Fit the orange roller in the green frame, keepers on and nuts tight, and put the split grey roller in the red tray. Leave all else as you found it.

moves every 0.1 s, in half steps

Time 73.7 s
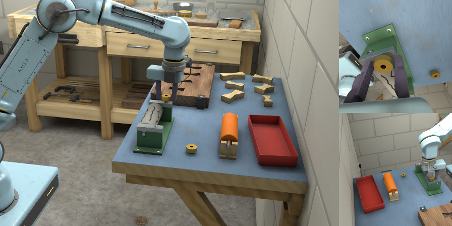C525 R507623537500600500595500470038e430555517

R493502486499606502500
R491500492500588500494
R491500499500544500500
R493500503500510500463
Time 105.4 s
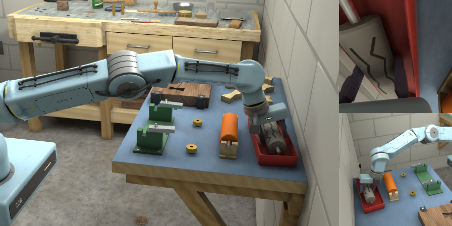C525 R574641506534594498406534506052e476587489

hold
hold
hold
R493490500
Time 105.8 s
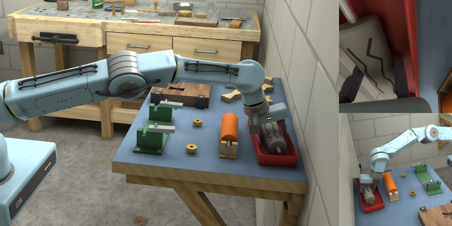C525 R574641506534594499406534506052e476587489

R486476500
R481456500
R477444502498500499500
R465442503498502496500
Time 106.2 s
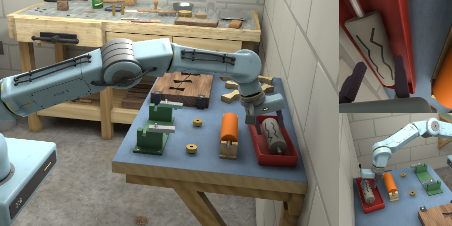C525 R570633506535594498406535505052e473577487

R455450504498504492504e456412469
R443460503499506487500
R437470504497506486500
R433474504497506486500
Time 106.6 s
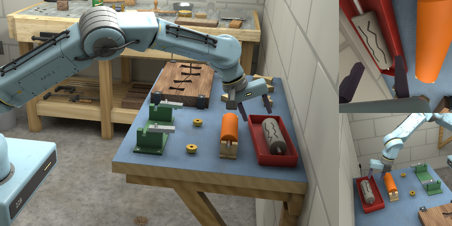C525 R558623507543590495410543508056e462557482

R428494503498506484500
R423516504498506482500
R422526506498506484503
R440526504499506487500
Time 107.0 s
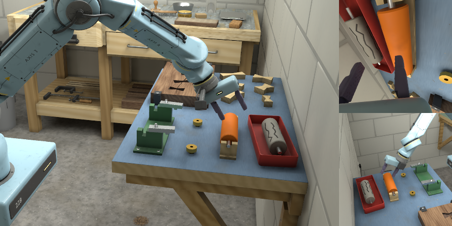C525 R542625508554584492417554511059e449541485

R461526501498504492500
R482520502499502497500
R496512499
R501506498
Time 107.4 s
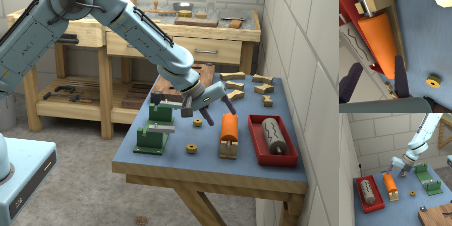C525 R537629509557582491419557513059e446539489

hold
hold
hold
R508516496
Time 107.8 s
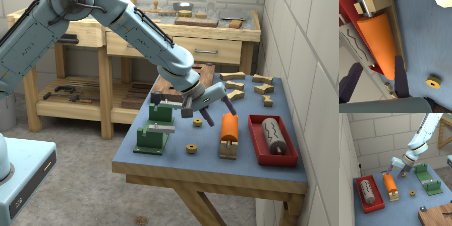C525 R537629509557582491419557513059e446539489

R517532489500498500500
R525544488
R525542488
R519532493
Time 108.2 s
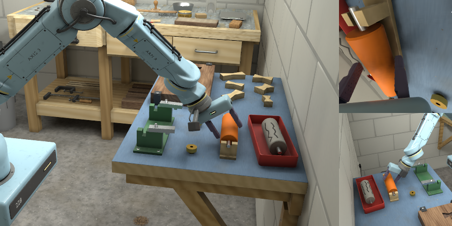C525 R542638506556582491419557512059e452544489

R511518498501498498493
R507504500
R506496499500500500500
R506496499
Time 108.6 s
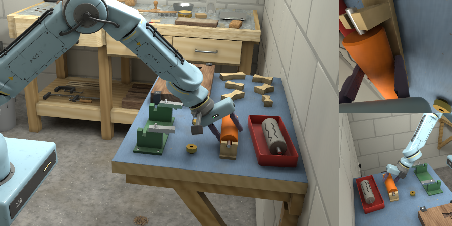C525 R543639506557582492419557512052e454546489

hold
hold
R500500500500500500460
R500500500500500500460
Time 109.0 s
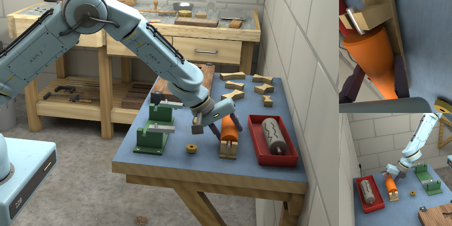C525 R543639506557582492419557512048e454546489

R500500500500500500460
R500500500500500500490
R500500500500500500490
R500500500500500500490
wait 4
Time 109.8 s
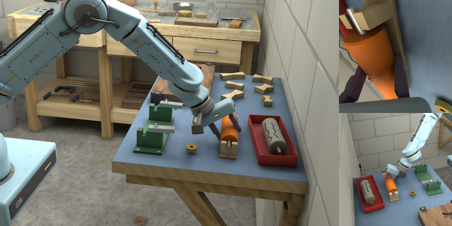C525 R543639506557582492419557512047e454546489

R500496500
R500488500
R500478500
R500470500
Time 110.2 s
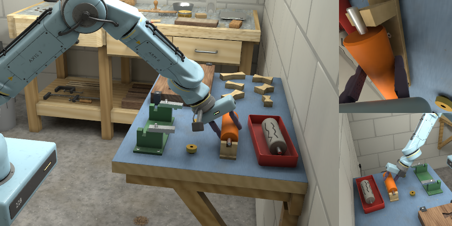C525 R543636506556582492419557512047e453546488

R500462500
R494458501
R473464504
R448474509
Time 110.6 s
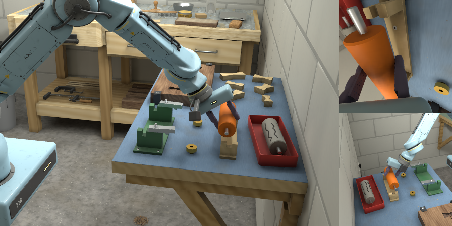C525 R540629506557582492419557512047e449541487

R424472514
R404466516
R395466517500502500500
R395472517
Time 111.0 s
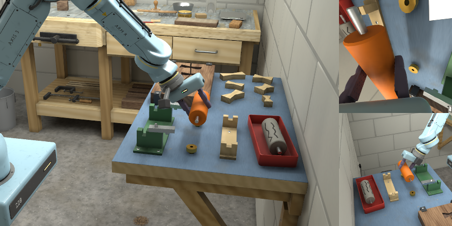C525 R519622510557582491419558512047e434529491

R395478517
R393480518
R393484518500502500500
R404490516
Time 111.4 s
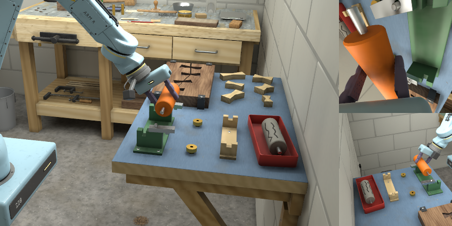C525 R496619514557582491419557513047e416521494

R425492513
R452496507
R476504503
R492506502
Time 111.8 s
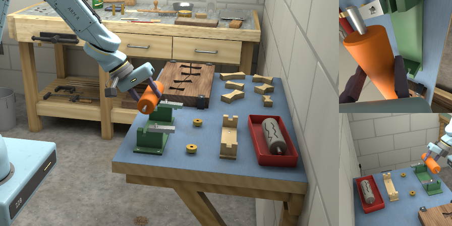C525 R487619516556582491419557513047e408518494

hold
R500500500
R500498500
hold
R500500500
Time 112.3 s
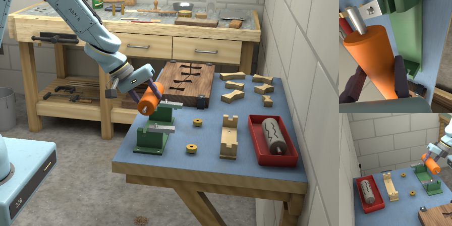C525 R487619516556582491419557513047e408518494

R501508498501500498500
R499520497502498497500
R499530497
R498536499501498498500
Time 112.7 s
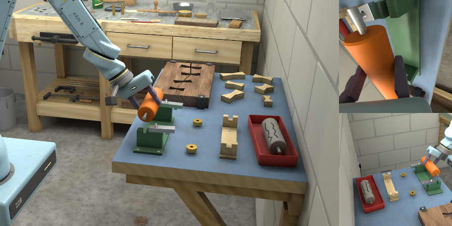C525 R487624515557582492419558513047e411519496

R500538500
R498536499
R499528502
R499522502
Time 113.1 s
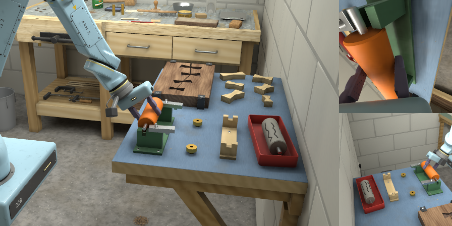C525 R487632515557582493419558512047e418522497

R500520500
R498520499
R501518498
R500510500
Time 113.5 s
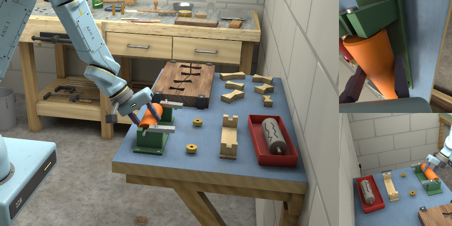C525 R487636515557582493419558512047e422524498

hold
hold
R502502501502500501510
hold
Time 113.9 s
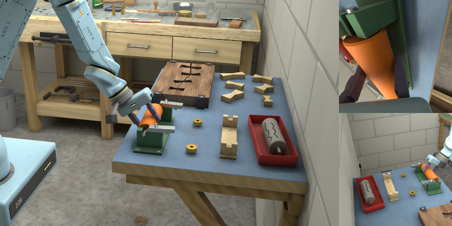C525 R487637515557582492419558512050e423524498

hold
hold
hold
hold
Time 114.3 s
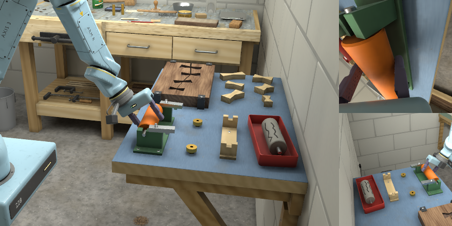C525 R487637515557582493419558513057e423524498

R490494501
R480486501
R472472503
R473462501502502501496
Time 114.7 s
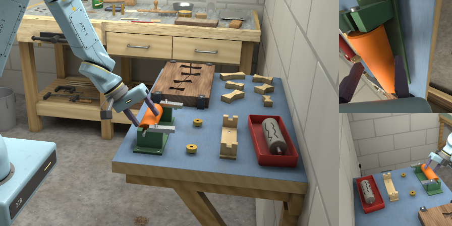C525 R483633516557582493419558513057e418522497

R485460497507512504500
R503468492513520509500
R511474490517524511500e488494475
R513472487518528512493e494496465
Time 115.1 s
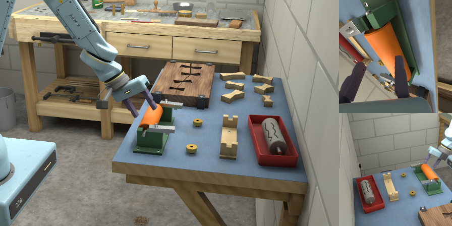C525 R483625514551586493420551531051e411519494

R512472486520534513500e498496467
R513472487521538516500e500498471
R514472485522540517500
R515472484522540517493
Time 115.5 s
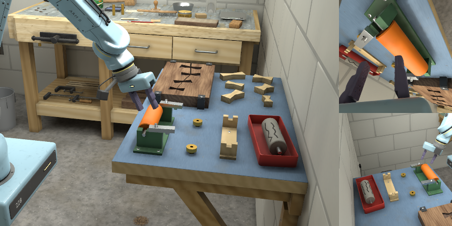C525 R486619510539592494428535560044e410518488

R519476479525556521500
R528482473529578529493
R534494467529592536500
R534506467524594537500
